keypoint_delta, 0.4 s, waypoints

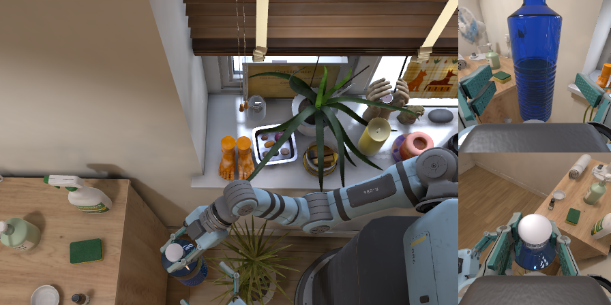R -180 1076 167, -69 57 -43, -53 0 85, 38. L -126 1204 122, -69 0 72, 72 0 69, 120. Camera 2316, -4 93 37, 100 5 0

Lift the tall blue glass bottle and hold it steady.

R505495499494499507504499491 L503498500502500500501500501
